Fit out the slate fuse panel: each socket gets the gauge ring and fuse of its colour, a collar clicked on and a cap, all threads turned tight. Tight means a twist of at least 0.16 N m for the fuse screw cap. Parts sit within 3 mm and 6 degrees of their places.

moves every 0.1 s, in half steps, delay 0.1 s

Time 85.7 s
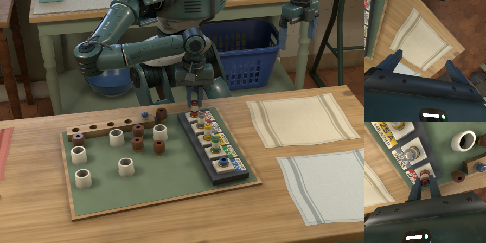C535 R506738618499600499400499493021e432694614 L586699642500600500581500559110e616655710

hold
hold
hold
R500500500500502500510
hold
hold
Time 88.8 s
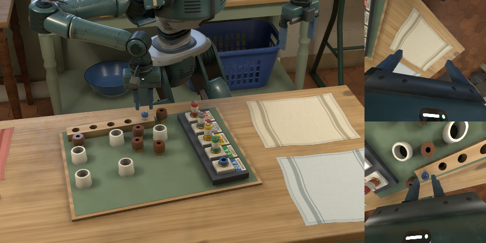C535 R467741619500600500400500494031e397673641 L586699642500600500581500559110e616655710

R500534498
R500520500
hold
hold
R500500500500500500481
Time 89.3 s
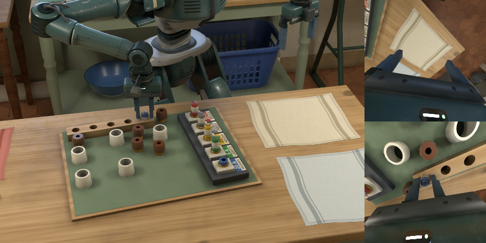C535 R467748619499600500400499495031e398675639 L586699642500600500581500559110e616655710

hold
hold
hold
hold
hold
R500478500
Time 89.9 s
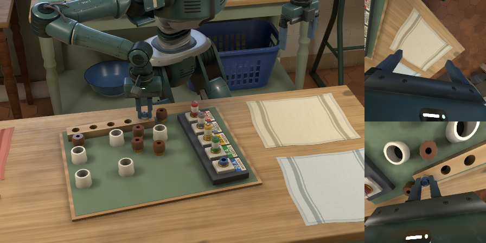C535 R467748619499600500400499495021e398675639 L586699642500600500581500559110e616655710

R500454498
R501432496
R507422493
R521430477
R539448459
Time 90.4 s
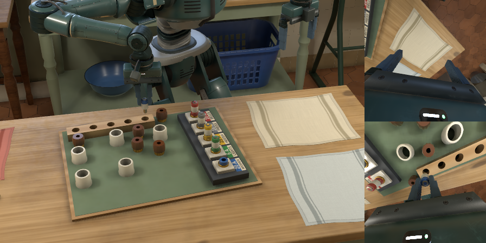C535 R468733618499600500400499495021e397673640 L586699642500600500581500559110e616655710

R555476443
R564494432
R569504427e572542433
R571504425
R573504422498500498500
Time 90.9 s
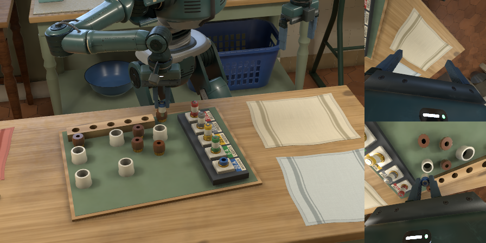C535 R484729601499600501400499495021e411684624 L586699642500600500581500559110e616655710

R573506422
R573506420
R573504420
R573504420
R571504423
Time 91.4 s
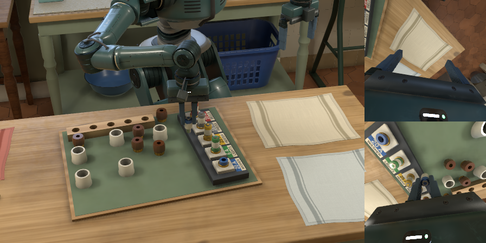C535 R503729581499600501400499495021e434691612 L586699642500600500581500559110e616655710

R569504423
R567504423
R560504432
R549506443
R537510457
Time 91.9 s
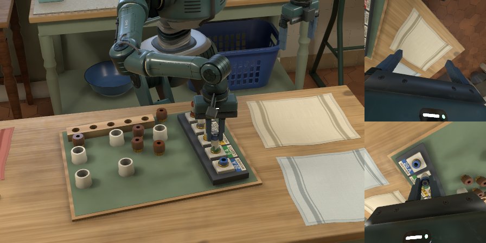C535 R521730561500600502400500495021e464689607 L586699642500600500581500559110e616655710

R524514469
R510512483
hold
hold
hold
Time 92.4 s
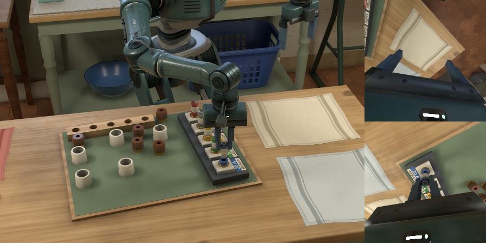C535 R525732557500600501400500495021e470688607 L586699642500600500581500559110e616655710

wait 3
R502506500
R502512500
R502514500
R500510500
R500506500
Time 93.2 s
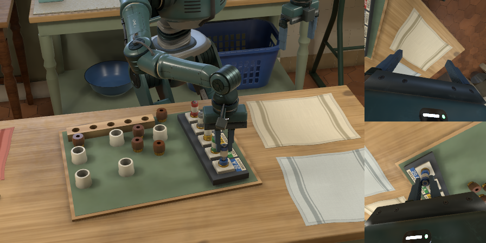C535 R525734557500600501400500495021e470689607 L586699642500600500581500559110e616655710

hold
hold
hold
R500506502
R500514502
R498518500
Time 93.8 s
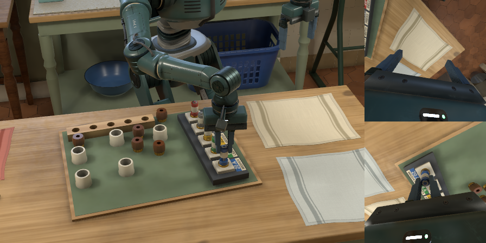C535 R525735557500600501400500495021e470690607 L586699642500600500581500559110e616655710

R498516500
hold
R500502500
hold
hold
R500502500500500500510
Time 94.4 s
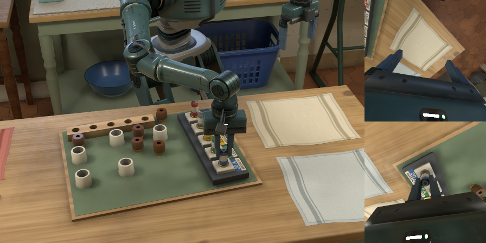C535 R525738557500600501400500495021e469691607 L586699642500600500581500559110e616655710

hold
hold
hold
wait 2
R498478498
R494456499500500500522
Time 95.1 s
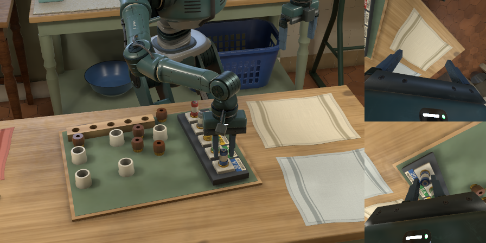C535 R524738557500600501400500495031e469691607 L586699642500600500581500559110e616655710

R471450498
R445460497
R423482493
R410502491
R398514493
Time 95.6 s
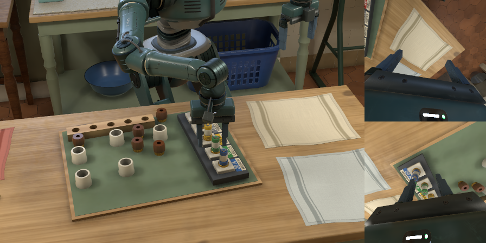C535 R514729557500600500400500495053e460688607 L586699642500600500581500559110e616655710

R394516493
R394514491500502500500
R394514491
R392516493
R394516491
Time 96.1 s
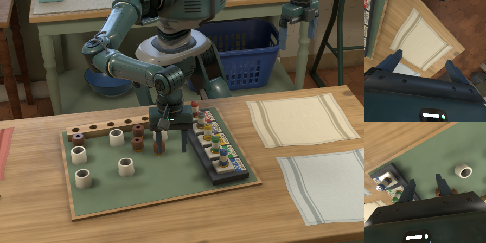C535 R487733555500600500400500495053e438689610 L586699642500600500581500559110e616655710

R394516491
R392514491
R392514491
R394514493
R396514493
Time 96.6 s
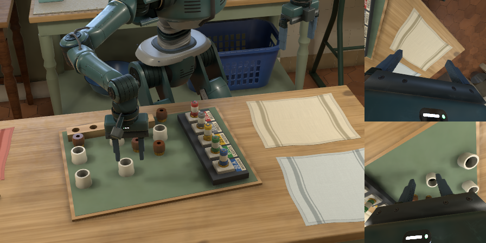C535 R459737552500600501400500496053e422688617 L586699642500600500581500559110e616655710

R398514493
R406514492498500502500
R421514494
R441516495
R461518497
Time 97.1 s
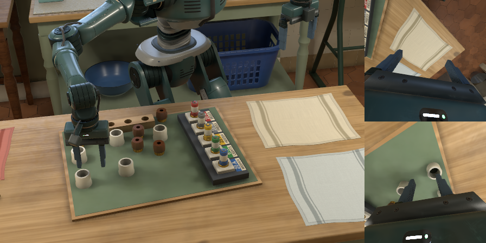C535 R434741551500600500400500495053e414686623 L586699642500600500581500559110e616655710

R482512498
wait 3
R500500500
hold
hold
R500518500
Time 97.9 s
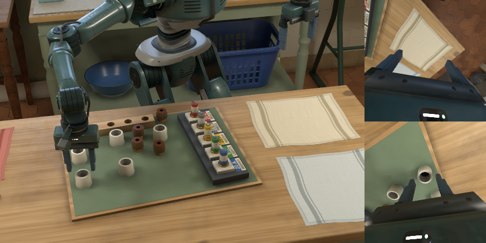C535 R429743550500600500400500495053e413686624 L586699642500600500581500559110e616655710

R500534500502502498500
R500538500
R500532500
R500520500
hold
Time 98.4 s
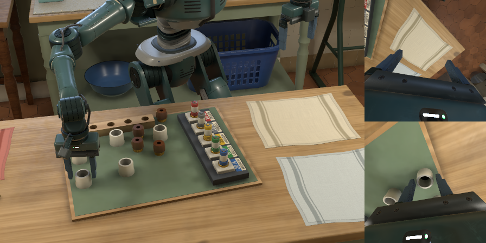C535 R429750550501600501400501496053e414688623 L586699642500600500581500559110e616655710

hold
R500500500500500500460
R500500500500500500460
R500500500500500500460
R500500500500500500460
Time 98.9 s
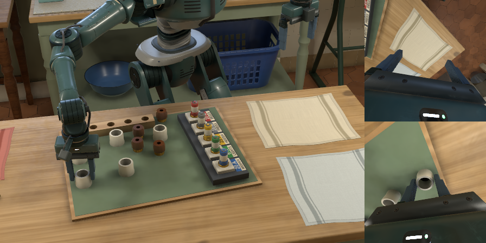C535 R429751550501600501400501496042e414688623 L586699642500600500581500559110e616655710

R500500500500500500490
R500500500500500500490
R500500500500500500490
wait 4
R504478501
R512458501
R536448502
R563456504
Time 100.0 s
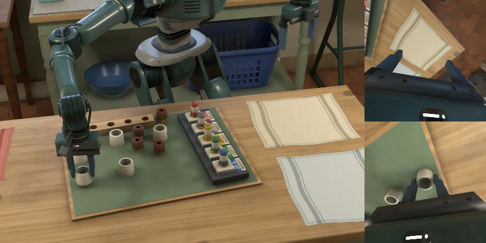C535 R430745550501600501400501496041e414687623 L586699642500600500581500559110e616655710

R587466505
R596478506
R604482507
R606482509
R606480509
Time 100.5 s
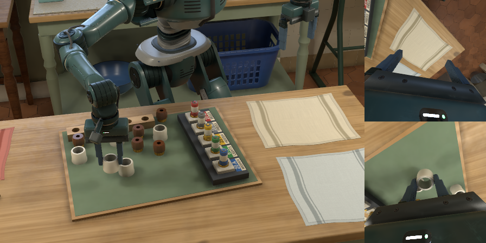C535 R454738552500600501400500496041e421688618 L586699642500600500581500559110e616655710

R606482509
R606482507e555498473
R606482507e561496472
R604480507
R606482509
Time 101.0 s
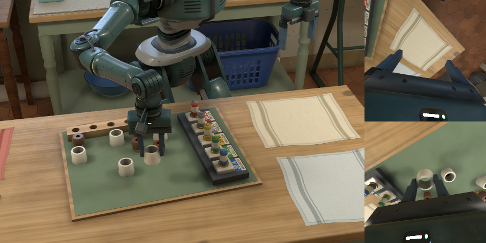C535 R482733554500600501400500496041e437689611 L586699642500600500581500559110e616655710

R604482509
R604482509
R604482507
R600482508
R587486505
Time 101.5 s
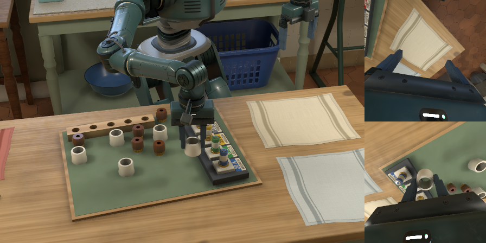C535 R506729556500600501400500496041e454688607 L586699642500600500581500559110e616655710

R571490505
R553500504
R536506502
R518506502
R506502501
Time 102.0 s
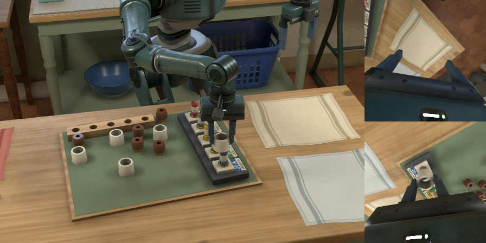C535 R524727557500600501400500496041e470686607 L586699642500600500581500559110e616655710

hold
hold
hold
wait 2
R500516500
R502532502
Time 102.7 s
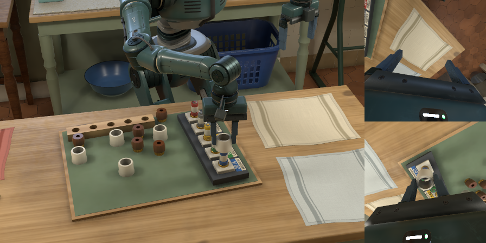C535 R524727557500600501400500496041e470686607 L586699642500600500581500559110e616655710

R500542502
R500542500
R500540500
R500532500
R500522500
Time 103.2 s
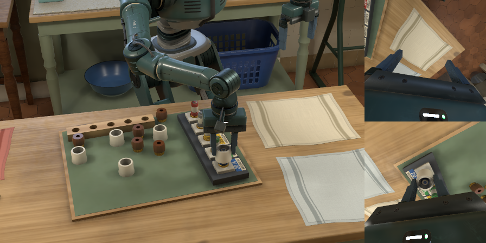C535 R525738557500600501400500496041e469691607 L586699642500600500581500559110e616655710

R500514500
R500506500
hold
hold
R500500500
R500496500
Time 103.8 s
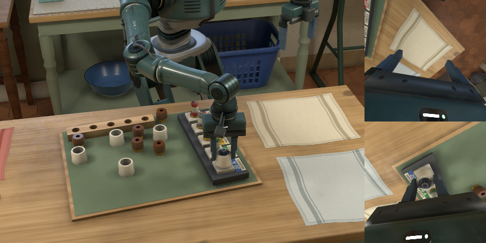C535 R524740557500600500400500496041e469692608 L586699642500600500581500559110e616655710

hold
hold
R502502500
R502506500
R500506500
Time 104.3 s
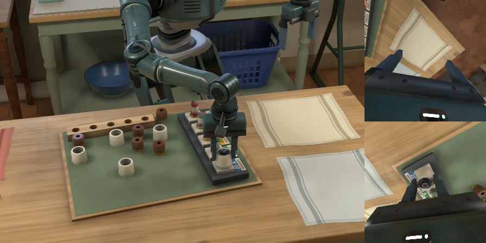C535 R525740557500600501400500496041e470691608 L586699642500600500581500559110e616655710

hold
R500500500
hold
R500502500
R500506500
R500510500
R500512502
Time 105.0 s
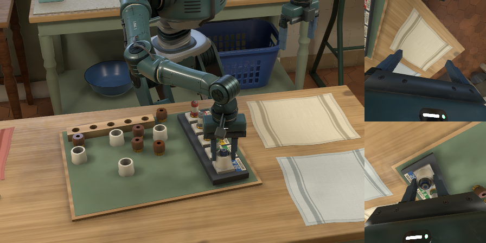C535 R525741557500600501400500496041e470692608 L586699642500600500581500559110e616655710

R500518502
R500522502
R500526500
R500526500502500502500
hold
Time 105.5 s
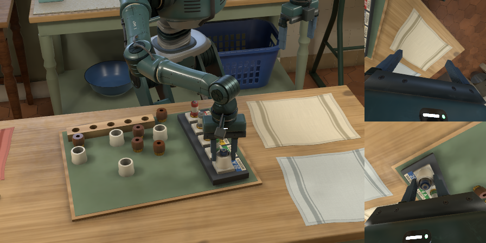C535 R525741557500600500400500497041e470692608 L586698642500600499581500559110e616655710

R500516500
R500508500
R500502500
R500496500
hold
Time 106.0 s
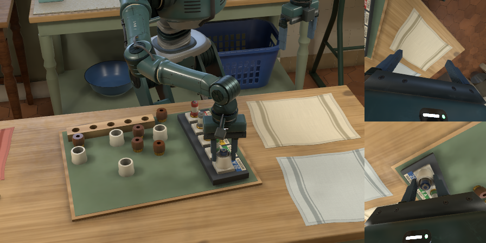C535 R525742557500600500400500497041e470692608 L586699642500600500581500559110e616655710

hold
hold
R500496500500500500510
hold
hold
hold
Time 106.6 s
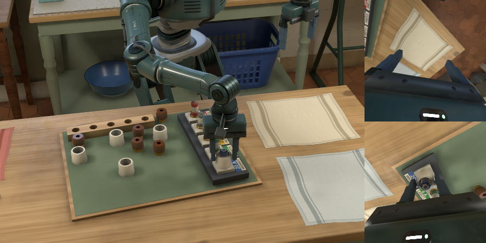C535 R525741557500600500400500497051e469692608 L586699642500600500581500559110e616655710

hold
hold
R500478500
R496458500
R480444500
R460450503
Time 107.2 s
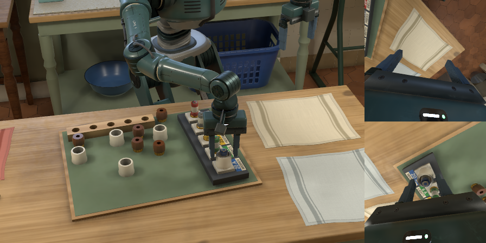C535 R525737557500600500400500497051e469690607 L586699642500600500581500559110e616655710

R438470504
R420498506
R406514506
R400518506
R396520507
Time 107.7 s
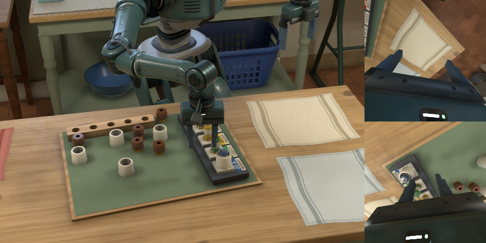C535 R507731558500600500400500497051e452689607 L586699642500600500581500559110e616655710

R398520507
R398520505
R398520507
R398518507500502502500
R400518506
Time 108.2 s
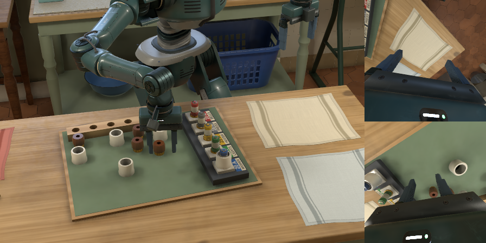C535 R480737560500600500400500497051e429690614 L586699642500600500581500559110e616655710

R412516505
R424516505
R446518505
R464520502
R482514500
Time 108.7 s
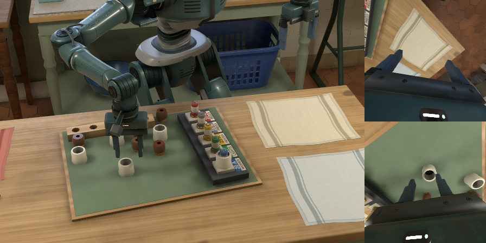C535 R459741562500600500400500498051e415687622 L586699642500600500581500559110e616655710

hold
R500500500
hold
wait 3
R500516502
R500534502
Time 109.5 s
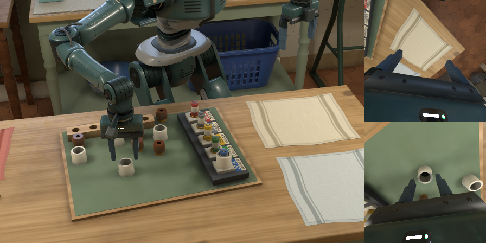C535 R457743562500600500400500498051e414687623 L586699642500600500581500559110e616655710

R500540502
R500532500
R500520500
hold
hold
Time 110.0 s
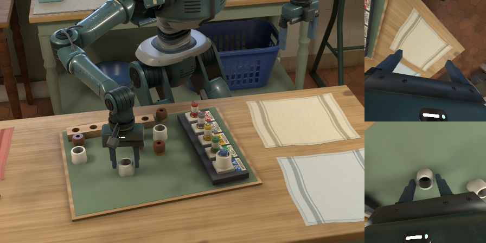C535 R457751562499600500400499498051e414689623 L586699642500600500581500559110e616655710

R500500500500500500460
R500500500500500500460
R500500500500500500460
R500500500500500500490
R500500500500500500490
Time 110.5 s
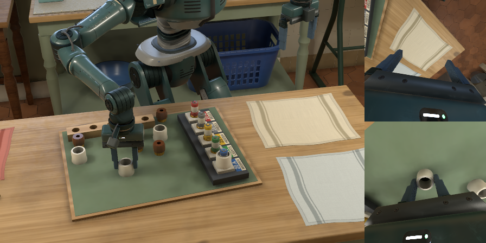C535 R457751562499600500400500498042e415689623 L586699642500600500581500559110e616655710

R500500500500500500490
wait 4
R506478501
R519458504
R543450507
R568456512
R586462513
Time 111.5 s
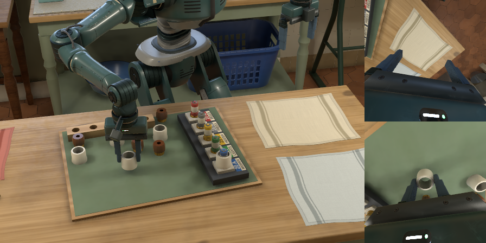C535 R461744563500600500400500498042e416688622 L586699642500600500581500559110e616655710

R599466516
R603468517
R603468517
R603468517500502498500
R603468517
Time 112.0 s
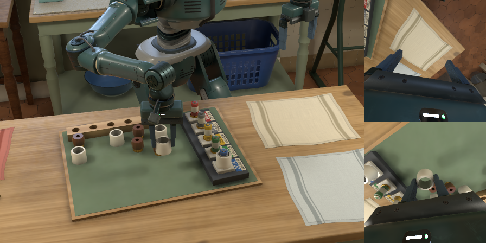C535 R486735567499600500400499498042e429690614 L586699642500600500581500559110e616655710

R601470516
R597472516
R587476515
R570482513
R551496508
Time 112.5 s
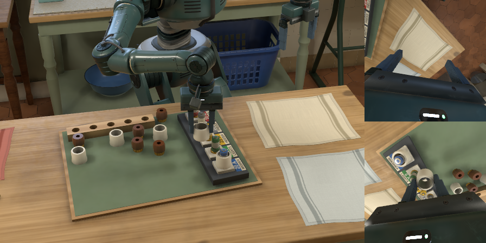C535 R512727571500600500400500498042e449690608 L586699642500600500581500559110e616655710

R533508506
R517510504
R506504501
hold
hold
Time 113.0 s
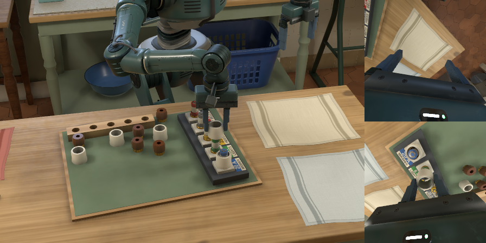C535 R520728572500600500400500498042e456691607 L586699642500600500581500559110e616655710

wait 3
R500516500
R498532502
R498542502
R498542500
R500540500
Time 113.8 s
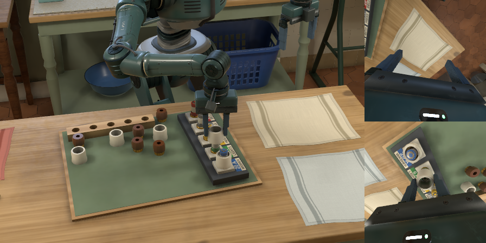C535 R520733572500600500400500498042e455693608 L586699642500600500581500559110e616655710

R500534500
R500522500
R500514502
hold
hold
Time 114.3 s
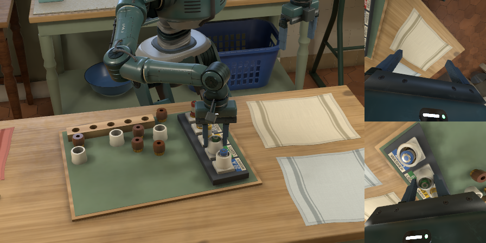C535 R520740572500600499400500499042e455696608 L586699642500600500581500559110e616655710

hold
R500500500
R500496500
R502496500
hold
R502504500
R500510500
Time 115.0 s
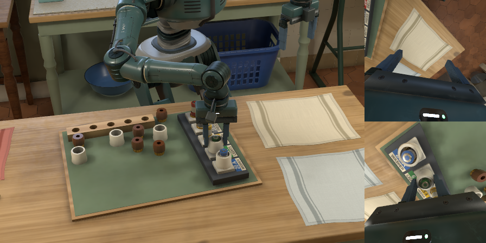C535 R520740572500600500400500498042e455696608 L586699642500600500581500559110e616655710

hold
hold
hold
R500504500
R500510500
R500514500
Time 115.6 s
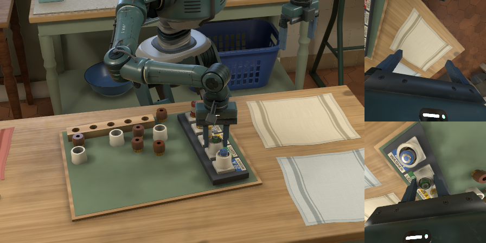C535 R520741572500600500400500498042e455696608 L586699642500600500581500559110e616655710

R500520500
R500524500
R500528500
hold
hold
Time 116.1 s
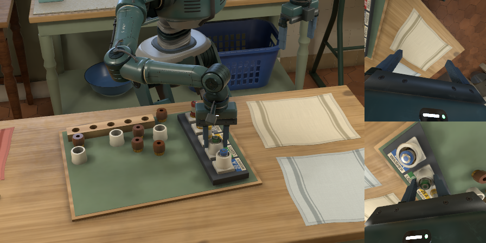C535 R520742572500600499400500499042e455697609 L586698642500600499581500559110e616655710

R500518500
R500510500
R500502500
R500498500
hold
hold
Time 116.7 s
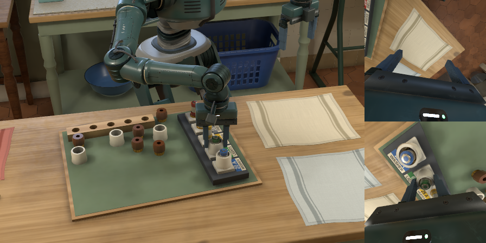C535 R520742572500600499400500499042e455696608 L586699642500600500581500559110e616655710

hold
R500498500502500500510
R500498500502500500509
hold
hold
hold
